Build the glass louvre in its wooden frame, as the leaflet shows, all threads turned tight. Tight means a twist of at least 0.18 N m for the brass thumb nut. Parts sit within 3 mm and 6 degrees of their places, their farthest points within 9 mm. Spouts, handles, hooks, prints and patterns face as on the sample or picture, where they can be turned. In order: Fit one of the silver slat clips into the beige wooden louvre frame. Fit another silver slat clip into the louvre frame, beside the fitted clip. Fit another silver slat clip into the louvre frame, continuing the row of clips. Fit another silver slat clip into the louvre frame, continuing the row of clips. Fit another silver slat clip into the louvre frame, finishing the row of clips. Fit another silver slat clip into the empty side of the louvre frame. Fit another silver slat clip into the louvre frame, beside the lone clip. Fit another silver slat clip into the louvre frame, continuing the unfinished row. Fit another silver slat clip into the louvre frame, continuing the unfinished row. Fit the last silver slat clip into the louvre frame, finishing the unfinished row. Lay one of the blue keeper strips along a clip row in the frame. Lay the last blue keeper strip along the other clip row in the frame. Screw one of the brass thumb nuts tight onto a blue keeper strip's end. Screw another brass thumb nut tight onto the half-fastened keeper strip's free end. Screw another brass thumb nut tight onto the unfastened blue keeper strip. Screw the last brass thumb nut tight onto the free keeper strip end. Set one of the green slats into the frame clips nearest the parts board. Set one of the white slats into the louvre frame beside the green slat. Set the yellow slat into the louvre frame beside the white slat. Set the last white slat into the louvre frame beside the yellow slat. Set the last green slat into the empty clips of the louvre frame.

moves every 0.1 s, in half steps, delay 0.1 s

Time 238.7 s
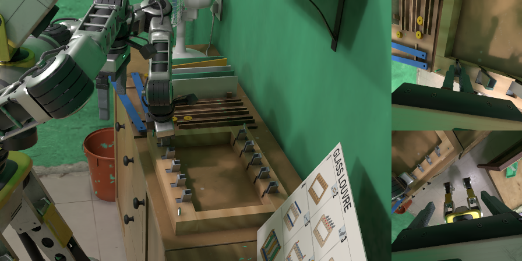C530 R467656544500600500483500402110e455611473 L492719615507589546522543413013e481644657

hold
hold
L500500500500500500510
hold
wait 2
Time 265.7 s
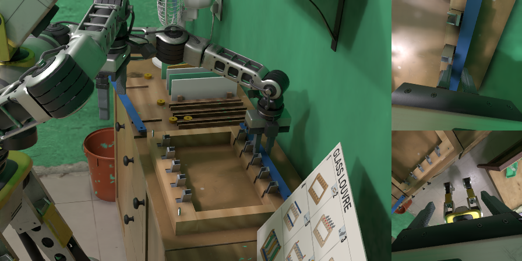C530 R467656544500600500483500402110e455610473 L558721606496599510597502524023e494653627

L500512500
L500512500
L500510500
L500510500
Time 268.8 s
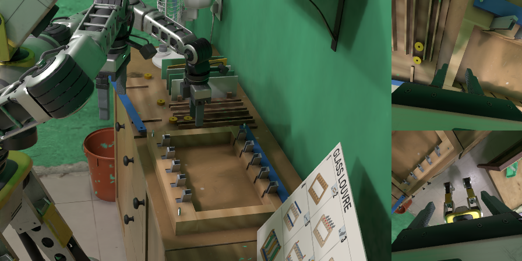C530 R467656544500600500483500402110e455610473 L511713637503600507525506403042e458648679

L411512557498586504500
L409512558498586504500
L409510558499588506500e377534517
L408510557499588506500
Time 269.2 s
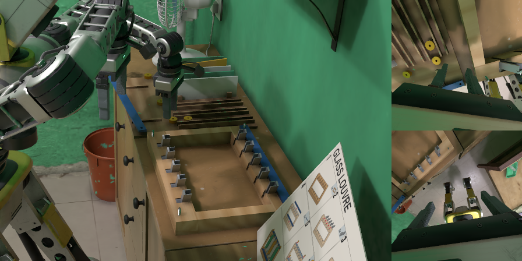C530 R467656544500600500483500402110e455610473 L492716650504600503463504407042e433653688

L410512556497586507500
L411512557497582507500e382522485
L424508548498570504500
L447506533499550503500
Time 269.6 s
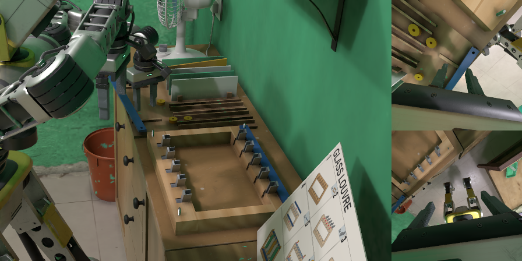C530 R467656544500600500483500402110e455610473 L473718661501600500416501445042e407660687

L468504521501532502500
L484502513501518502500
L493500507501508502500
hold
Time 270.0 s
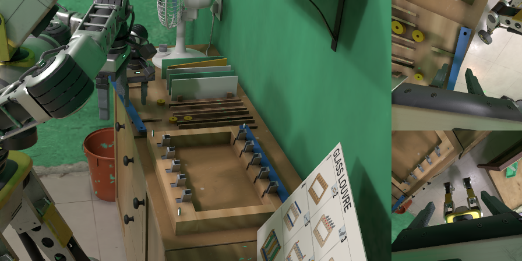C530 R467656544500600500483500402110e455610473 L466719666500600500407500464042e397660684

hold
hold
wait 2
L500518500
L499538498e500506500
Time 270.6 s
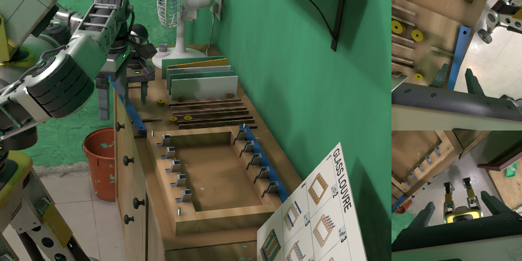C530 R467656544500600500483500402110e455610473 L466719666500600501407500465042e397660684

L499546498
L500542500
L500530500
L500516500
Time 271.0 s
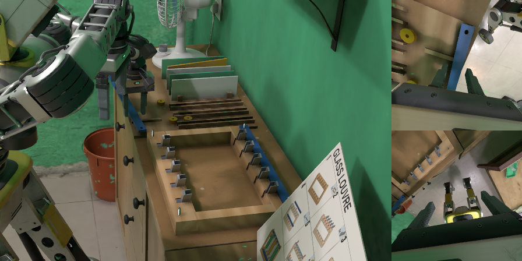C530 R467656544500600500483500402110e455610473 L466728666500600500407500465042e398660684

L500506500
L500502500
hold
L500500500497498499460
L500500500497498499460
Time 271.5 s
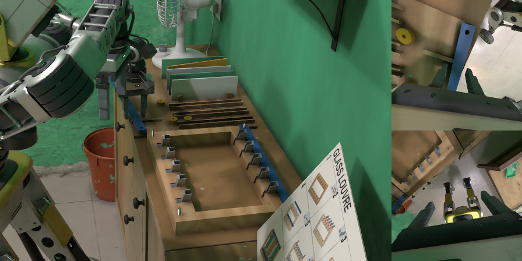C530 R467656544500600500483500402110e455610473 L466729666500600501406500465042e398660685

L500500500500500500460
L500500500500502500490
L500496500500500500490
L500482500500500500490
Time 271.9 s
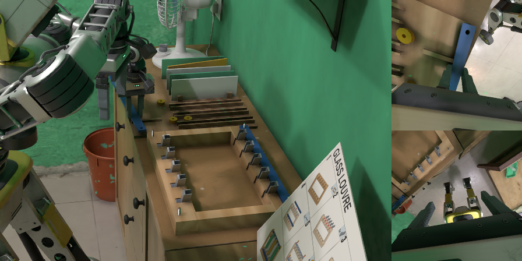C530 R467656544500600500483500402110e455610473 L466729666500600499407500464023e398660685

L501464497
L506438484e503506501
L511422466e518506505
L521432438503502501500e546500515
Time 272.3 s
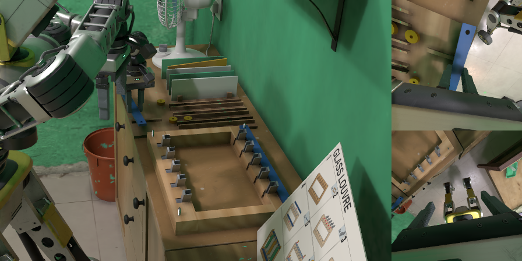C530 R467656544500600500483500402110e455610473 L467722664500600499407500464023e398660684

L528456412501504502500
L533478398500504500500
L535492395500504500500
L534496393
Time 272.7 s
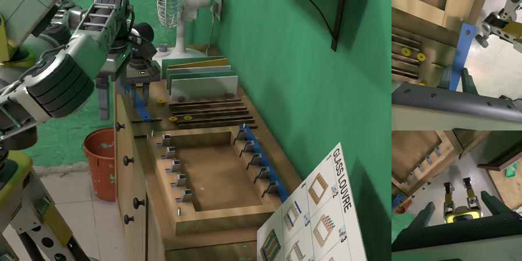C530 R467656544500600500483500402110e455610473 L472711648500600500406500466023e412658688

L534498393498504501500
L533498394
L534498393499504498500
L534496393e634466442
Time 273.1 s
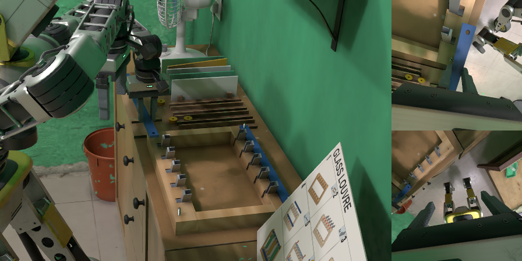C530 R467656544500600500483500402110e455610473 L479711625499600500405499468023e441652686

L534496393500504500500e629464426
L534496393
L534498393500504500500
L534498393
